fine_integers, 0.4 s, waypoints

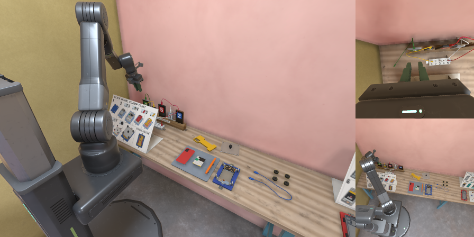R 591 285 242, 32 0 -95, 1 -100 0, 18. Base. Camera -231 -555 711, 72 45 -52, 54 -84 2
59124,28514,24239,30974,216,5152,1841,0,0,0

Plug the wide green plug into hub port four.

59072,29019,23704,31090,-217,4827,2441,2,10,0
